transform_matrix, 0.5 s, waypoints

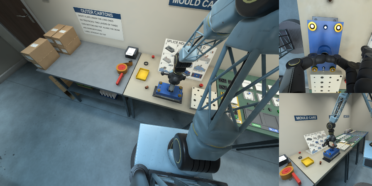R 518 34 85, 3 -1 -100, 99 -17 3, 0, tips 0 -10 152, 30 114 166, 0 6 154, -30 114 165. Base. Camera 5 213 788, 51 7 -85, 14 -99 0
matrix: 0.166 0.986 0.030 0.518 0.986 -0.166 -0.006 0.034 -0.001 0.030 -1.000 0.085; gripper: 0.000; thumb: 0.000 -0.010 0.152; index: 0.030 0.114 0.166; middle: 0.000 0.006 0.154; ring: -0.030 0.114 0.165
base: 0.000 0.000 0.000

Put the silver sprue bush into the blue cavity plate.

matrix: 0.167 0.985 0.035 0.521 0.986 -0.167 -0.005 0.037 0.001 0.036 -0.999 0.110; gripper: 0.050; thumb: 0.000 -0.039 0.162; index: 0.030 0.124 0.158; middle: 0.000 0.038 0.166; ring: -0.030 0.124 0.157
